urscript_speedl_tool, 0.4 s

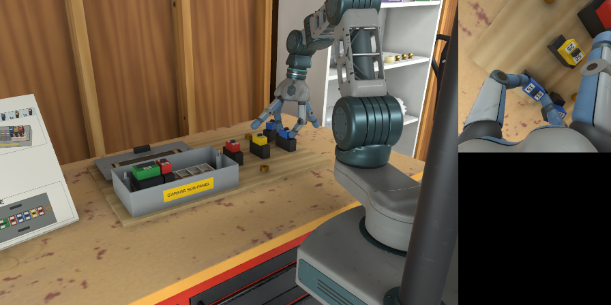R 171 405 1134, -15 99 -9, -52 0 86, 39, tips 0 -29 157, 124 0 138, 0 28 158, -124 0 138. Base. Camera 476, -1 39 92, 100 1 0

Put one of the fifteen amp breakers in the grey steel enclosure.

speedl(in_tool([0.000, 0.000, -0.002, 0.00, 0.00, 0.00]), a=5)
rq_move(223)
set_thumb([0.000, 0.027, -0.013])
set_index([-0.014, 0.000, 0.012])
set_middle([0.000, -0.048, -0.024])
set_ring([0.015, 0.000, 0.011])
set_base([0.000, 0.000, 0.000])
